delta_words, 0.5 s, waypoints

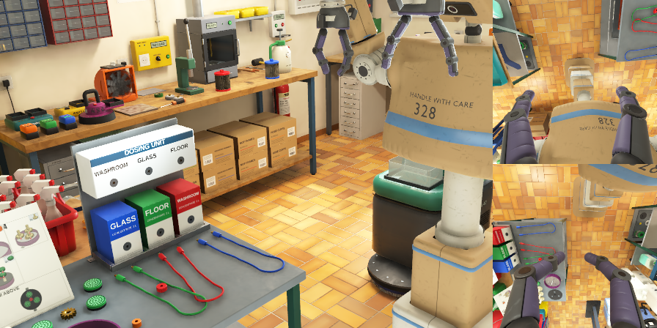R 196 242 1277, 0 100 0, 63 0 -77, 30, tips 0 -24 146, 0 23 147. L 321 197 1017, 0 100 0, -64 0 77, 126, tips 0 75 146, 0 -74 147. Base. Camera 1660, -2 35 94, 100 7 0

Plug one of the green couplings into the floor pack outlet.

R left 1 near 1 tipaway 0 open 1t500500500i500499500 L left 1 near 1 tipaway 0 B531500501
